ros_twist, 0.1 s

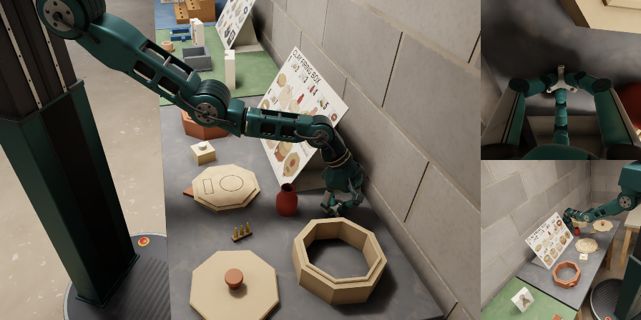R 670 113 15, 0 0 -100, -100 0 0, 13, tips 0 -14 152, 13 8 152, -14 8 152. Base. Camera 668 -616 725, -27 74 -62, 94 34 -1

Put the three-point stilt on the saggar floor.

twist: {linear: {x: 0.000, y: 0.000, z: 0.000}, angular: {x: 0.00, y: 0.00, z: 0.00}}
gripper: {position: 0.000}
thumb: {thumb_x: 0.000, thumb_y: 0.000, thumb_z: 0.000}
index: {index_x: 0.000, index_y: 0.000, index_z: 0.000}
middle: {middle_x: 0.000, middle_y: 0.000, middle_z: 0.000}
cmd_vel: {linear: {x: 0.000, y: 0.000}, angular: {z: 0.00}}
